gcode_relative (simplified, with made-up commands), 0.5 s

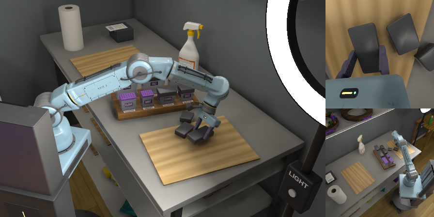R 204 -587 60, -34 32 -88, 67 74 1, 53. Base. Camera -869 -665 936, 79 17 -59, 23 -97 3

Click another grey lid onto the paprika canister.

G91 G1 X24.7 Y42.4 Z89.1 A-0.4 B0.9 C-2.9 S44.2
